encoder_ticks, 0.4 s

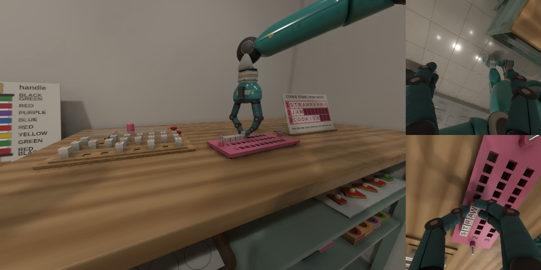R joints 90 118 -78 115 -74 74 16, 369 -480 43, -3 1 -100, -100 -3 3, 11, tips 0 -15 145, 12 11 146, -12 15 147. L joints 44 107 27 124 -48 115 -32, 289 332 258, 0 0 -100, 0 -100 0, 126, tips 0 75 145, 12 -74 147, -12 -74 147. Torso joints 398. Base. Head -46 14. Camera 163 -67 135, 68 -70 -24, -72 -70 0
3077,3388,1156,3354,1201,2890,2226,11,0,-15,145,12,11,146,-12,15,147,2545,3265,2358,3462,1498,3352,1680,126,0,75,145,12,-74,147,-12,-74,147,398,0,0,2048,1527,2208

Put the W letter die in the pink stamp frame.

3069,3384,1150,3356,1194,2876,2229,0,0,-12,144,12,12,146,-12,10,145,2545,3265,2359,3462,1498,3352,1680,126,0,75,145,12,-74,147,-12,-74,147,398,0,0,2048,1527,2208
